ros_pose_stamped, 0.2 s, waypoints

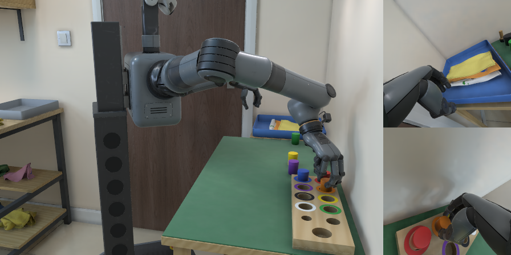R 451 -513 816, 0 -1 -100, 7 -100 1, 27, tips 17 23 124, 26 69 124, 6 64 125, -14 43 57. L 571 244 876, 17 -1 -99, -99 4 -17, 37, tips 17 -20 124, 26 -73 125, 6 -73 125, -15 -73 121. Base. Camera -157 -1297 1220, 26 93 -26, 96 -27 -1
right_pose: {position: {x: 0.4510, y: -0.5126, z: 0.8163}, orientation: {x: 0.999, y: 0.036, z: 0.000, w: 0.004}}
right_gripper: {position: 0.0271}
right_thumb: {thumb_x: 0.0168, thumb_y: 0.0229, thumb_z: 0.1239}
right_index: {index_x: 0.0255, index_y: 0.0689, index_z: 0.1244}
right_middle: {middle_x: 0.0056, middle_y: 0.0641, middle_z: 0.1249}
right_ring: {ring_x: -0.0136, ring_y: 0.0429, ring_z: 0.0565}
left_pose: {position: {x: 0.5706, y: 0.2441, z: 0.8759}, orientation: {x: -0.689, y: 0.720, z: -0.059, w: 0.058}}
left_gripper: {position: 0.0366}
left_thumb: {thumb_x: 0.0168, thumb_y: -0.0202, thumb_z: 0.1237}
left_index: {index_x: 0.0259, index_y: -0.0732, index_z: 0.1248}
left_middle: {middle_x: 0.0056, middle_y: -0.0735, middle_z: 0.1247}
left_ring: {ring_x: -0.0149, ring_y: -0.0734, ring_z: 0.1210}
base: {forward: 0.0000, left: 0.0000, turn_left: 0.000}

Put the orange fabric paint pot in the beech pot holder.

right_pose: {position: {x: 0.4510, y: -0.5126, z: 0.8171}, orientation: {x: 0.999, y: 0.036, z: 0.000, w: 0.004}}
right_gripper: {position: 0.0295}
right_thumb: {thumb_x: 0.0169, thumb_y: 0.0225, thumb_z: 0.1237}
right_index: {index_x: 0.0255, index_y: 0.0700, index_z: 0.1243}
right_middle: {middle_x: 0.0056, middle_y: 0.0661, middle_z: 0.1249}
right_ring: {ring_x: -0.0133, ring_y: 0.0420, ring_z: 0.0574}
left_pose: {position: {x: 0.5706, y: 0.2438, z: 0.8761}, orientation: {x: -0.687, y: 0.722, z: -0.059, w: 0.058}}
left_gripper: {position: 0.0368}
left_thumb: {thumb_x: 0.0169, thumb_y: -0.0200, thumb_z: 0.1238}
left_index: {index_x: 0.0263, index_y: -0.0732, index_z: 0.1248}
left_middle: {middle_x: 0.0056, middle_y: -0.0736, middle_z: 0.1247}
left_ring: {ring_x: -0.0153, ring_y: -0.0734, ring_z: 0.1210}
base: {forward: 0.0000, left: 0.0000, turn_left: 0.001}
